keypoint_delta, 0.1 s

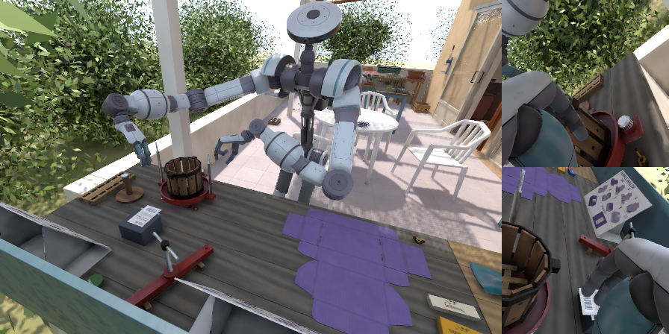R -471 495 918, 6 100 1, 67 -3 -75, 70, tips 22 12 153, 29 103 155, 6 101 155. L -128 561 1065, -34 93 -16, 94 32 -15, 23, tips 21 -28 153, 22 -89 155, 9 -54 93. Base. Camera 743, 2 49 87, 100 -4 0

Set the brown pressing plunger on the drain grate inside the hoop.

R465502515518500489476500500t500509500i501489500m500489500 L561530499478498508473484500t500500500i500500500m500500500 B500500500
